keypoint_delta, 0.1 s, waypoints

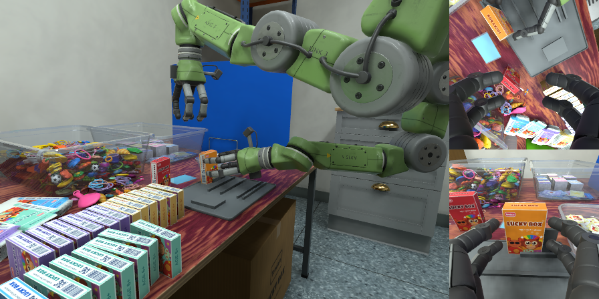R -22 205 788, -85 23 48, 49 -1 87, 66, tips 18 -41 147, 18 41 147, -18 41 147, -18 -41 147. L -94 68 715, -3 100 -2, 43 -1 -90, 52, tips 18 34 133, 18 -34 134, -18 -34 134, -18 34 133. Base. Camera 269, 0 20 98, 100 -1 0

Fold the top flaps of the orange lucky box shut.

R485502509498498496502499504t500501500i500500500m500500500 L500501500500499504503500496t500499501i500500499m500500500r500500500 B500500500
